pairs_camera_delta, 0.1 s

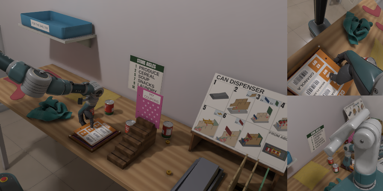R -301 165 1367, 23 94 24, -85 7 52, 25, tips 15 26 124, 23 66 125, 6 67 125, -10 40 66, -21 39 60. Base. Camera 861, 10 -88 -47

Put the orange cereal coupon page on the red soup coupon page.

position x=+1 y=+2 z=+0 rotation rx=-0.1 ry=+0.0 rz=+0.0 grip=+1 thumb thumb_x=+0 thumb_y=+0 thumb_z=+0 index index_x=+1 index_y=+0 index_z=+1 middle middle_x=+1 middle_y=+1 middle_z=+1 ring ring_x=+0 ring_y=+0 ring_z=+0 little little_x=+0 little_y=+0 little_z=-1 | base forward=+0 left=+0 turn_left=+0.0
